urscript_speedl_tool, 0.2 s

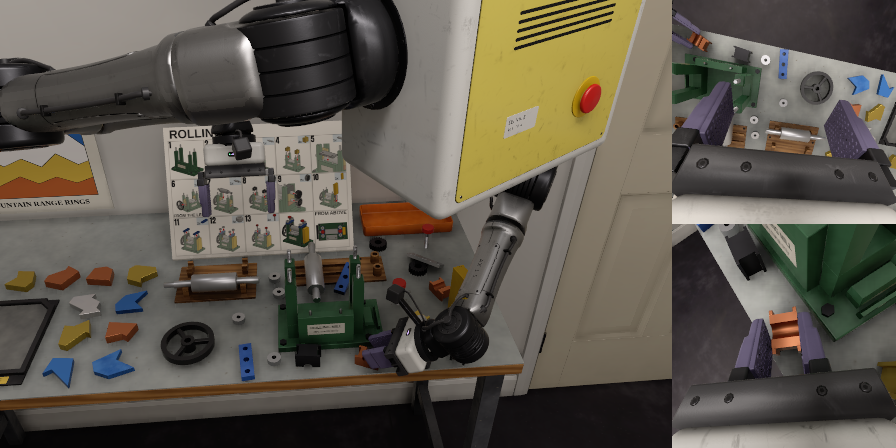R 68 797 732, -78 55 30, 36 0 93, 29. L -163 520 794, 5 88 -46, -99 0 -10, 94. Base. Camera 830, 0 57 82, 100 1 0

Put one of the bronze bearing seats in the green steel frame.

speedl(in_tool([-0.001, -0.002, -0.002, 0.00, 0.00, 0.00]), a=5) # right
rq_move(255) # right
speedl(in_tool([0.000, 0.000, 0.000, 0.00, 0.00, 0.00]), a=5) # left
rq_move(0) # left
set_base([0.000, 0.000, 0.00])
